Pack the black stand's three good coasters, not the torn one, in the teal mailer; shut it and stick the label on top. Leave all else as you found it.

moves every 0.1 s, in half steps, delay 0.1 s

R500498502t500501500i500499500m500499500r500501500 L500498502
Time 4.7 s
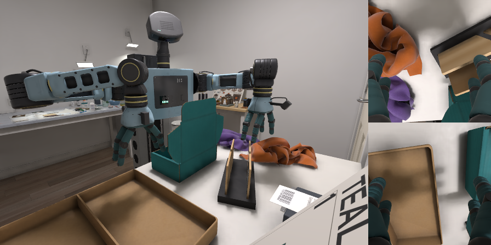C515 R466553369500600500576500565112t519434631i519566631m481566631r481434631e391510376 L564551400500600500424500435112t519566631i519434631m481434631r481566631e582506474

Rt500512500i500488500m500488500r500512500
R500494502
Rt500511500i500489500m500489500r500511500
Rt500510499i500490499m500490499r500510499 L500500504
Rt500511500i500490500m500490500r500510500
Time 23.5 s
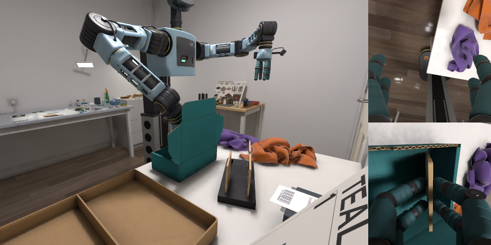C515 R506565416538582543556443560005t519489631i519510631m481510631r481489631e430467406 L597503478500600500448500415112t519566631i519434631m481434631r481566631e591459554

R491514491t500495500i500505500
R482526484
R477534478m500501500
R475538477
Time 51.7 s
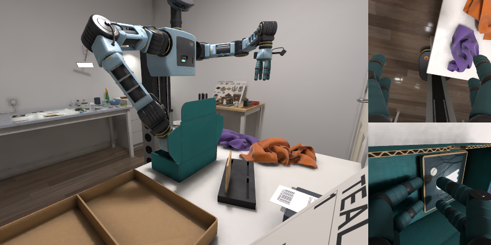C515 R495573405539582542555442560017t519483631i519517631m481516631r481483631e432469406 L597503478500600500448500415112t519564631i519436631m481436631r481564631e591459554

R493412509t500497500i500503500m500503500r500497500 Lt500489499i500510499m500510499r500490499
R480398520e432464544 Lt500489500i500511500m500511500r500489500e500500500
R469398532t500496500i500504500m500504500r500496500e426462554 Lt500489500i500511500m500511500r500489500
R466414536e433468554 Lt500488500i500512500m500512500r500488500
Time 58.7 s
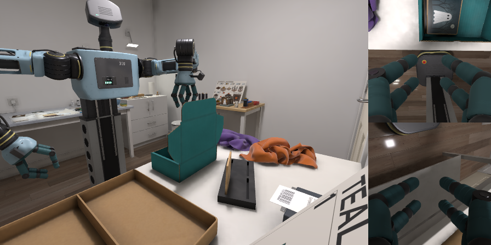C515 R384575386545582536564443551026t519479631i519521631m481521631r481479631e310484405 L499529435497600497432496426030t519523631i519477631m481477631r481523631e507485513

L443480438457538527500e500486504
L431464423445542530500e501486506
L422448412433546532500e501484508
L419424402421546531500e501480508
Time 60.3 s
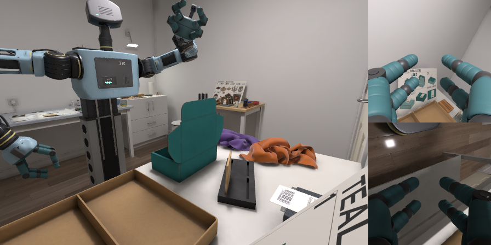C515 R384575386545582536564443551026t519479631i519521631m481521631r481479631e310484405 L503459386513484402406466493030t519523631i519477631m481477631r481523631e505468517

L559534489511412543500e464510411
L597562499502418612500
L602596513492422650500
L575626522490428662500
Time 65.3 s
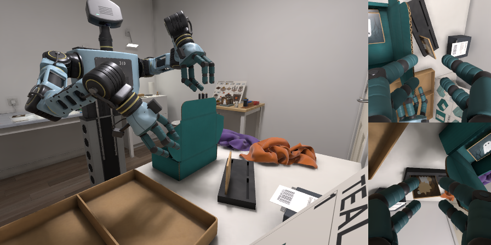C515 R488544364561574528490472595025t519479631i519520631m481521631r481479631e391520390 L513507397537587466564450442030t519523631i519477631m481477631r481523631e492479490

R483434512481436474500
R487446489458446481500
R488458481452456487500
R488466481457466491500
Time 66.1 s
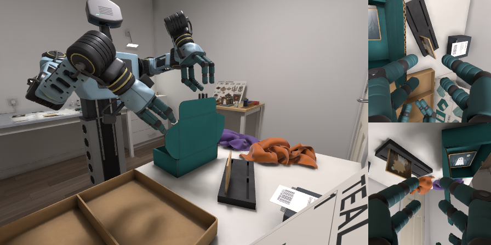C515 R484530364554574540442499582026t519479631i519521631m481521631r481479631e396511388 L513507397537587466564450442030t519523631i519477631m481477631r481523631e492479490

hold
hold
R497504512500502500500 L497508512500504500500t500499500i500501500m500501500r500499500
R495508525500506500500 L494520523500508500500i500502500m500502500
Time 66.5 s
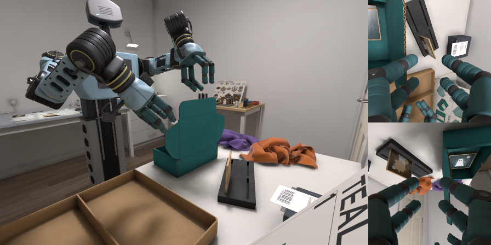C515 R484530364554574539442500581026t519479631i519521631m481521631r481479631e396510388 L513507397537587466564450442030t519523631i519477631m481477631r481523631e492479490

R493516545500510500500t500504499i500495499m500495499r500505499 L494540533500512500500t500496499i500507498m500507498r500493498
R495522561500514498500t500499500i500501500m500501500r500499500 L494554537500514500500t500499500i500501500m500501500r500499500
R501530564500512498500t500504499i500494499m500494499r500506499 L495562529500512502500t500499500r500499500
R508536557500508498500t500499501i500502501m500501501r500499501 L496564519
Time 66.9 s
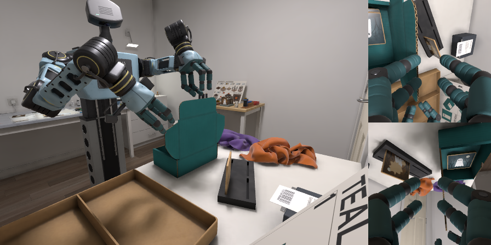C515 R483533370557574535447500585023t519480630i519519630m481519630r481481630e391516388 L512513401535586464560450438024t519521631i519480631m481480631r481520631e497483495

R515540547500504500500 L499556510i500499500m500499500
R522540536 L498542504i500501500m500501500r500499500
R521534528 L498526504t500496499i500506498m500506498r500494498
R516526520m500501500 Lt500499500i500501500m500501500r500499500
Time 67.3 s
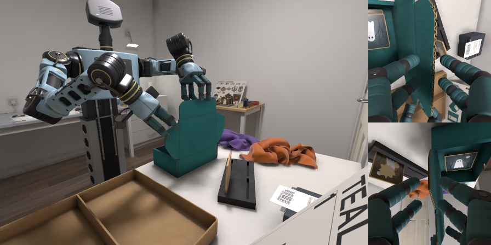C515 R486539377558574534449501586024t519480631i519520631m481519631r481481631e389523391 L512522402534587463559450436025t519521631i519479631m481479631r481520631e499488498

R510516515 Lt500496499i500506499m500506499r500495499
Lt500501501i500498501m500498501r500502501
hold
Rt500502499i500498499m500498499r500502499 Lt500501501i500499501m500499501r500501501
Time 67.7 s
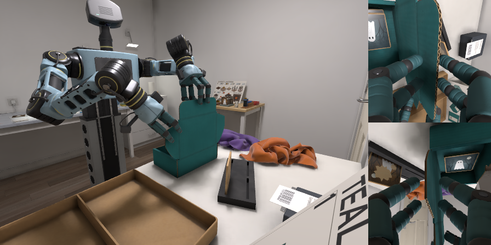C515 R488542379558574534449500586025t519480631i519520631m481520631r481480631e390524392 L512523402534587464559450436020t519519631i519483631m481483631r481517630e499489498

R498498502t500502500i500499500m500499500r500501500 Lt500497499i500505499m500505499r500495499
Lt500495500i500504500m500504500r500496500
R496498504t500503499i500495499m500495499r500505499 Lt500496499i500505499m500505499r500496499
Rt500505500i500495500m500496500r500504500 Lt500496500i500503500m500503500r500497500
R496498504t500501500i500499500m500499500r500501500 Lt500498499
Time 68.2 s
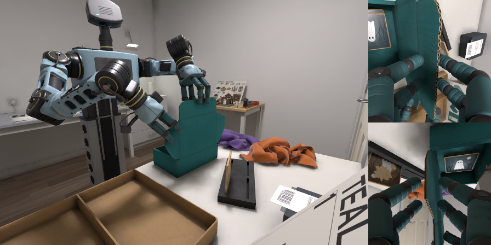C515 R488542379558574534449500586021t519482631i519519631m481519631r481482631e390524392 L512523402534587464559450436014t519516631i519485631m481485631r481515631e499489498

R496498504t500503500i500495499m500496499r500504499 Lt500495499i500507498m500507498r500493498
R496498504t500504500i500496500m500496500r500504500 Lt500496501i500504501m500504501r500497501
R497498506 Lt500497501r500497501
Rt500504501i500497501m500497501r500503501 Lt500497501i500502501m500502501r500501501
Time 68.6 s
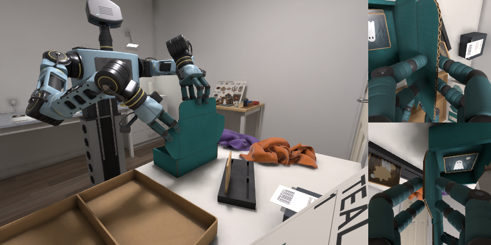C515 R488542380558574534449500586012t519486631i519514630m481514630r481486630e389524392 L512523402534587464559450436005t519511630i519490630m481490630r481511630e499489498

R497498506t500499500i500496501m500497501r500504501 Lt500495500i500499500m500498500r500502500
Ri500496500m500496500r500504500 L500500502t500498499i500503499m500503499r500497499
Ri500495500m500495500r500505500 Lt500495497i500509496m500509496r500491496
Ri500494500m500495500r500505500 Lt500492495i500515493m500516493r500485494
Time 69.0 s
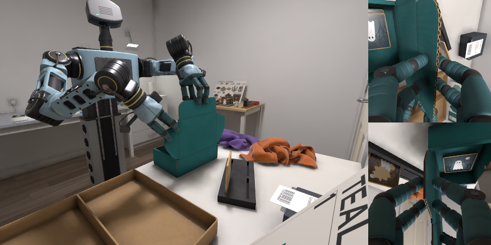C515 R487542380558574534449500586007t519487631i519510631m481511631r481490631e389525392 L512523402534587464559450436002t519509632i519490631m481490631r481511631e499489498

Rm500495500r500501500 Lt500490495i500516492m500516492r500485493
Rt500503499i500497498m500496498r500504498 Lm500515493
Rt500507497i500492495m500491495r500511494 Li500514494
Rt500511495i500488492m500486491r500517491
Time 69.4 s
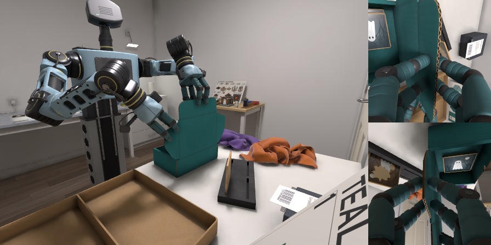C515 R487542380558574534449500586002t519487631i519504631m481507631r481491632e389525392 L512523402533587464559451436000t519509630i519493630m481492630r481508630e499489498

Rt500510496i500488493m500485492
hold
Rt500508497
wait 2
L495500509493500493500
L491502513487500487500
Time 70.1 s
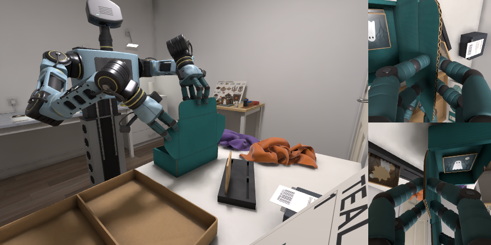C515 R487542380558574534449500586000t519489630i519503629m481507630r481493631e389525392 L512523402533587463559451436000t519509630i519493630m481492630r481508630e499489498

L484508522477500478500e525514542
L477512529471500473500e528516549
L475518531466500469500
R498498502 L473526531464500468500
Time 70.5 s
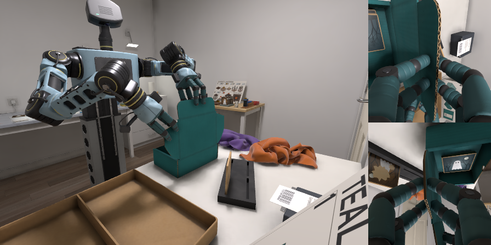C515 R487542381558574534449501586000t518489630i519503629m481508631r481494630e389525392 L510524405544577453552436443000t519509630i519493630m481493630r481509630e503490504

L477532527464500468500m500512495r500484493
Rr500512494 L480538522464500468500
L484542518464502468500i500511494m500509495
L490546515464502468500i500509496m500508496
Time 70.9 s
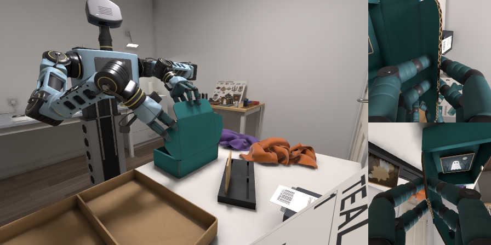C515 R487542381558574534448501586000t518489630i519503629m481508631r481494630e389525392 L506526409557556440538417459000t519510631i519496629m481496629r481511631e506495511

L493548513464502468500i500511494m500510494r500483492
Rm500483491 L497548508464500468500
L498546504464500468500
L500544502464500468500m500512494r500485494
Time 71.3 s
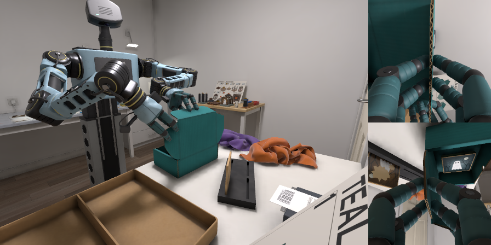C515 R487542381558574534449501586000t518489630i519503629m481507630r481493630e389525392 L505532410564532430521405477000t519509630i519495629m481495629r481509630e506503515

L500538500469500471500
L500530500477500478500t500492497i500511495m500511495r500488495
L498514502491500491500t500493498i500509496m500509496r500491497
L498500502507500505500t500496499i500506497m500506497r500494498
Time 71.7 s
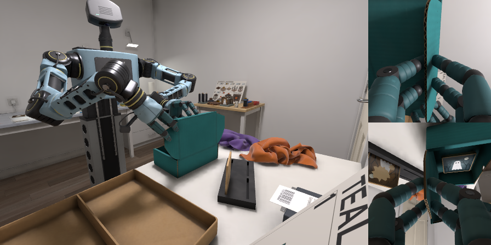C515 R487542380558574534449500586000t519489630i519503629m481507630r481493630e389525392 L505537410568510427507400493000t519509630i519494630m481494630r481509630e504510515

L498482504520500518500t500498500i500503499m500502499r500498500
L498470504529500527500t500501500i500500499m500500499r500501500
L500462502536500532500t500503500i500498500m500498500r500503500
L500458500536500532500t500500499i500501499m500501499r500500499
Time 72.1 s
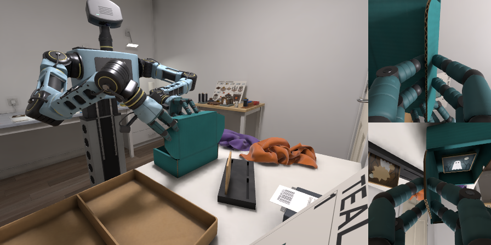C515 R487542380558574534449501586000t519489630i519503629m481507630r481493630e389525392 L505534410566523429516403483001t519510631i519493631m481493630r481510631e505508515

L494454505534500533500t500501500i500499500m500499500r500501500
L488450515531500529500t500507500i500491500m500491500r500507500
L482444536525502525500t500509500i500489501m500489501e514450517
L486442556517502524500
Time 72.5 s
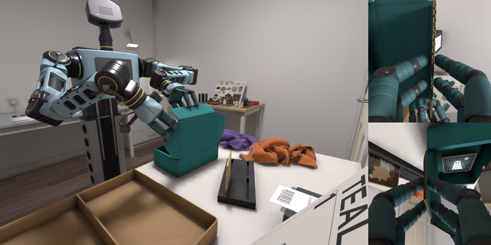C515 R487542380558574534449500586000t519489630i519503629m481507630r481493630e389525392 L504528411560547435532412466009t519515631i519489630m481489630r481514631e506500515

L522452574512506537500t500502500
L566468585510508551500i500497500m500497500
L598482586509510561500i500498500m500498500r500501500
L609488577507510566500
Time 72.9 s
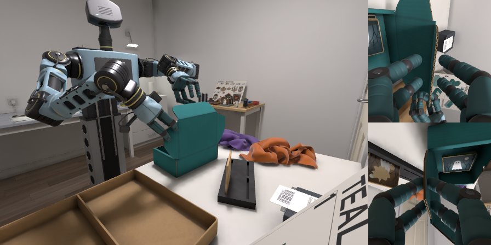C515 R487542380558574534449500586000t519489630i519503629m481507630r481493630e389525392 L508521422546564438549424458021t519519631i519482631m481482631r481519631e510494525

Rm500485493r500514493 L609496558507510568500
L607502539506510570500t500501500i500499500m500499500
L603508523506510570500
L598514511506510570500
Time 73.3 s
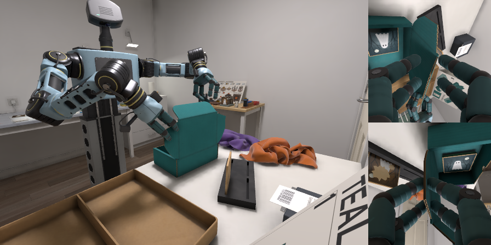C515 R487542381558574534449501586000t519489630i519503629m481507630r481493630e389525392 L526522431515578440571449451022t519519631i519481631m481481631r481519631e510493540

L591522502505510568500
L580534497505510568500
L555556488505508564500
L526574479504508556500i500502500m500501500r500499500
